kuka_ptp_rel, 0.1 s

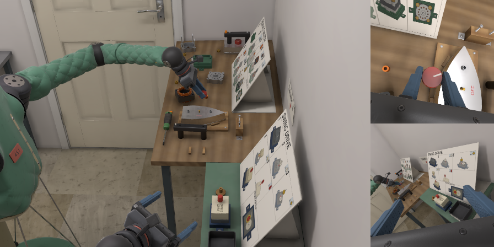R joints 29 56 13 110 -74 70 -8, 709 -487 318, 61 76 -22, 71 -65 -27, 110. L joints 67 63 -57 111 -116 77 36, 826 377 101, 57 -8 -82, -15 -99 0, 34. Torso joints 505. Base. Camera 757 -1246 1151, -1 80 -60, 100 -3 -5

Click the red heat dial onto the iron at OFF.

L: PTP_REL {A1 -0.22, A2 -0.14, A3 0.32, A4 0.11, A5 2.77, A6 -1.30, A7 -5.00}
L: GRIP(0.3)
